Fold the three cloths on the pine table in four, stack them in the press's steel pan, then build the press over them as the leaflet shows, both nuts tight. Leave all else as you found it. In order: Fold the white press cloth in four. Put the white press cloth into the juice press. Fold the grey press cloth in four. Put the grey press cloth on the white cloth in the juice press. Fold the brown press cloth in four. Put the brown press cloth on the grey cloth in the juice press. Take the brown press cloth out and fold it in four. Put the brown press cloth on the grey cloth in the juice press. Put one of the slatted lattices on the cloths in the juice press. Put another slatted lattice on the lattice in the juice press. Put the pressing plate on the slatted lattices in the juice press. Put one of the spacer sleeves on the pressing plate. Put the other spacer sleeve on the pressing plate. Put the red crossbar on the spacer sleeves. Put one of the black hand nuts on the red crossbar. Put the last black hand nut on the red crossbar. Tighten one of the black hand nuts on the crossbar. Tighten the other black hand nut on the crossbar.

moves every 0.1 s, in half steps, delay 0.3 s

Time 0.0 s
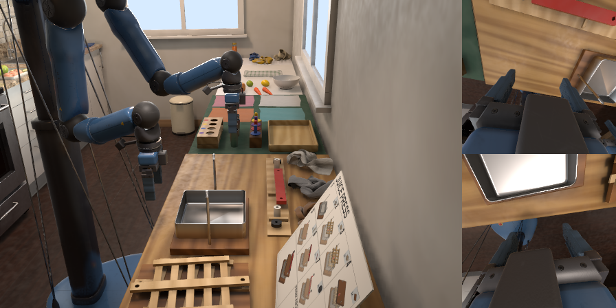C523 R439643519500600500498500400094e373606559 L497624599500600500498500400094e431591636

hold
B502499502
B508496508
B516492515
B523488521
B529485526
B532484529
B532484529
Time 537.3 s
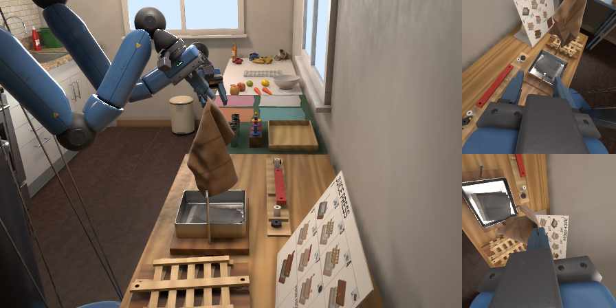C523 R485571509559581499581441498002e402584488 L484594573526557422405500468061e398588592

L501496469493504498510
L502494456490506498500
L504492446486508497517
L504492438485510495500
L504492435485510495508
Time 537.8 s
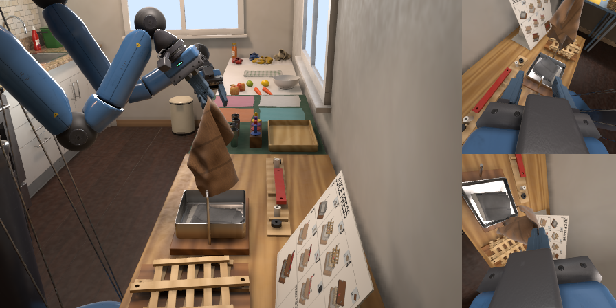C523 R485571509559581499581441498002e402584488 L484594569525554420405500470061e398588591

L504492435483510497500
L504490435483510497505
L502492442486508497500
L502494451487506496503
L502494462489506497500
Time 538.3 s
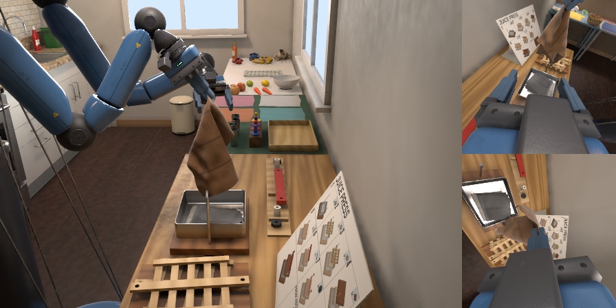C523 R485571509559581499581441498002e402584488 L485591550518539410402499480091e399588586

L501494472493504498500
R500500500 L500498486497502500500
hold
hold
hold
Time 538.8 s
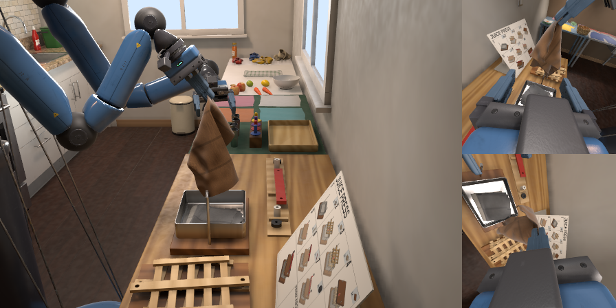C523 R485571508559581499581441498002e402584488 L486590540514532406401500485094e400588584

hold
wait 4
R501500499506500503500
R501500499510498504500
R503500497517496506500
R506500497521496507500
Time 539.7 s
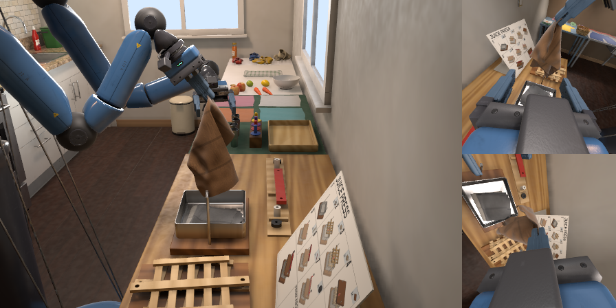C523 R485572508558581500581442497002e403584488 L486590540514531406401500485094e400588584

R507502496522496509500
R507502496524496510500
R506500497524496510500
R506500497525496509500
R506500497525496509500
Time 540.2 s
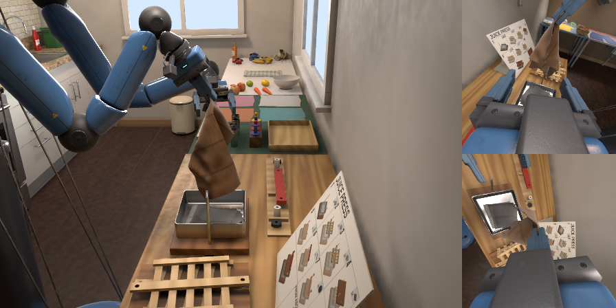C523 R487572508551584518586450490002e406583483 L486590540514531406401500485094e400588584

R506500497524496510500 L499498499
R506500497524494510500
R504500496525494509500
R506498494525496509500
R507498496524496510500
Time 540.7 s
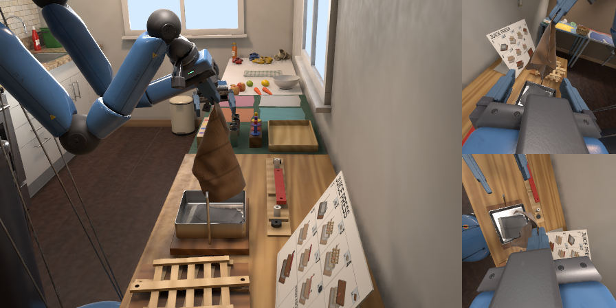C523 R488572507542582539591462483002e409582477 L486590540514531406401500485094e400588584

R507498496524496510500
R506498497527496510500
R506498497527496510500
R506498494524496510500
R506498494524496510500
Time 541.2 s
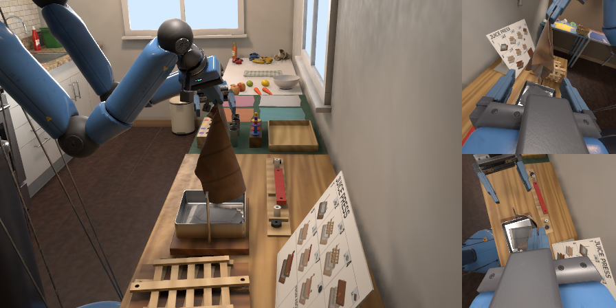C523 R490572506532573560595475479002e411582470 L486590540514531406401500485094e400588584

R504498496525496509500
R507496496525496509500
R506496494524496510500
R504496496522498509500
R504496496518498507500
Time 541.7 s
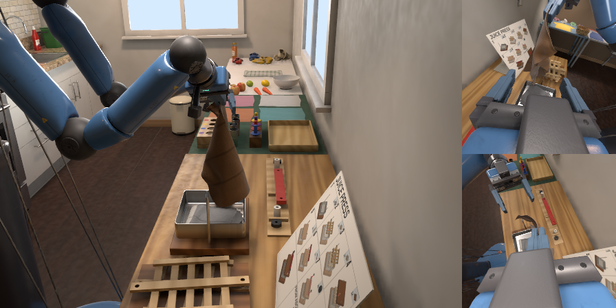C523 R492572505524561575597488479002e412581466 L486590540514531406401500485094e400588584

R503498497514498506500
R503498497510498504500
R501498499506498503500
R500498500
hold
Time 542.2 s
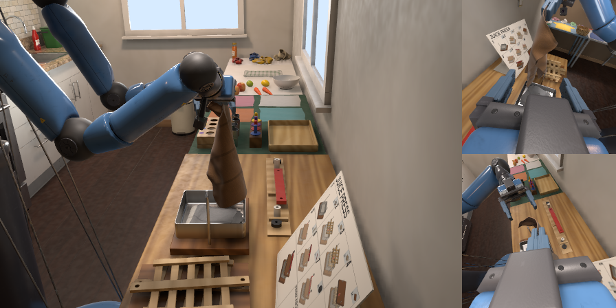C523 R493571504518548586598499480002e413580463 L486590540514531406401500485094e400588584

hold
hold
hold
hold
hold
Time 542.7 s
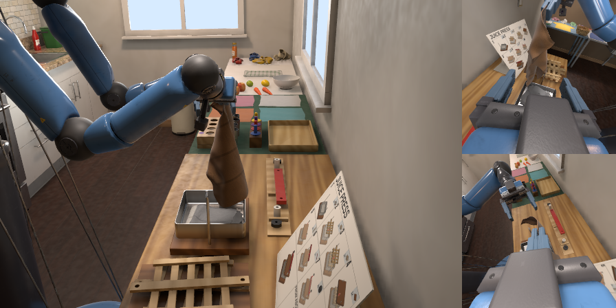C523 R494571504517547587598500481002e413580463 L486590540514531406401500485094e400588584

hold
hold
hold
hold
hold
